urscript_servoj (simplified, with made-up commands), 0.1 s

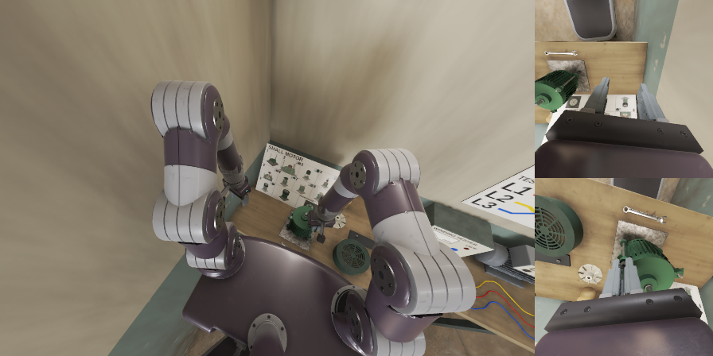R joints -25 24 43 106 0 6 7, 327 -64 194, 1 0 -100, -31 95 0, 9. L joints 18 4 32 129 0 15 -34, 284 264 298, 0 0 -100, 28 96 0, 50. Torso joints 905. Base. Camera 9 29 949, 52 22 -83, 38 -92 0
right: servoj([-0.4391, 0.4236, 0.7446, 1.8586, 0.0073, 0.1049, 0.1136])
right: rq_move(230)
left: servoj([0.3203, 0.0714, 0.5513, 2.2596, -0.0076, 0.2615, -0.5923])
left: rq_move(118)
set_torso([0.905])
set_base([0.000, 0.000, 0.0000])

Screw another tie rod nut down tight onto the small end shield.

right: servoj([-0.4413, 0.4355, 0.7311, 1.8638, -0.0085, 0.1115, 0.6289])
right: rq_move(238)
set_base([0.000, 0.000, 0.0001])
